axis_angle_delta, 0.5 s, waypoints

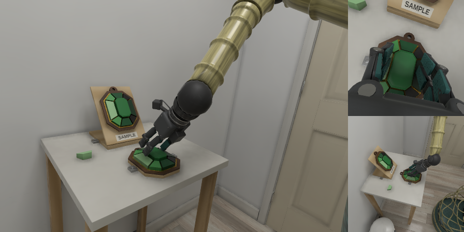R 658 -32 63, 62 0 -78, 0 -100 0, 59. Base. Camera 196 348 325, 69 -68 -26, -68 -73 11

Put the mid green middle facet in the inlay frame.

position: -2.1 -0.7 6.8; gripper: 11.0
base: 0.0 0.0 0.0
